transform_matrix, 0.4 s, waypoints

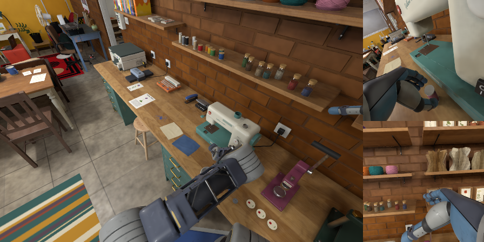R 443 -314 716, 85 14 -51, 31 -91 27, 81, tips 13 -10 103, 18 89 104, 3 90 105, -11 90 102. L 779 -148 59, 26 -35 -90, -80 -60 0, 40, tips 13 -13 104, 18 -65 105, 3 -66 105, -10 -65 102. Camera 149 4 907, 72 9 -69, 12 -99 0
right matrix: 0.428 0.310 0.849 0.443 0.384 -0.913 0.139 -0.314 0.818 0.266 -0.510 0.716; gripper: 0.081; thumb: 0.013 -0.010 0.103; index: 0.018 0.089 0.104; middle: 0.003 0.090 0.105; ring: -0.011 0.090 0.102
left matrix: 0.539 -0.800 0.263 0.779 -0.721 -0.600 -0.347 -0.148 0.436 -0.002 -0.900 0.059; gripper: 0.040; thumb: 0.013 -0.013 0.104; index: 0.018 -0.065 0.105; middle: 0.003 -0.066 0.105; ring: -0.010 -0.065 0.102

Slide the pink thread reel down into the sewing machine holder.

right matrix: 0.427 0.309 0.850 0.443 0.385 -0.913 0.139 -0.314 0.818 0.267 -0.509 0.716
left matrix: 0.539 -0.800 0.264 0.779 -0.720 -0.600 -0.348 -0.148 0.437 -0.002 -0.900 0.045; gripper: 0.026; thumb: 0.013 -0.020 0.104; index: 0.018 -0.058 0.105; middle: 0.003 -0.057 0.105; ring: -0.010 -0.056 0.102
